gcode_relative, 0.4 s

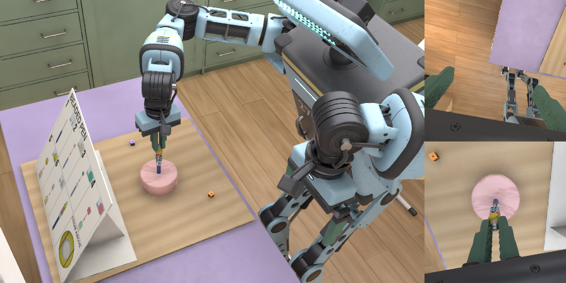R 522 -158 169, 1 1 -100, 100 9 1, 11. L 440 351 457, 0 0 -100, 0 -100 0, 110. Base. Camera 839 694 1109, -35 -61 -71, -90 44 6

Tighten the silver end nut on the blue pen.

T1 G91 G1 X0.1 Y-0.8 Z-0.1 A-0.1 B0.1 C-12.8 S0.0
